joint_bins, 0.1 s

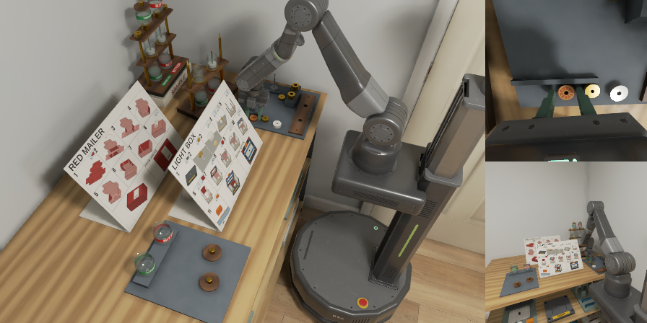R joints 6 51 91 0 39 -99, 537 -117 29, 0 0 -100, -100 -5 0, 39. Torso joints 534. Base. Camera 162 1042 1165, 22 -61 -76, -94 -34 0

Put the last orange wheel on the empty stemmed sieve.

128 128 128 128 128 128 90 128 128 128 128
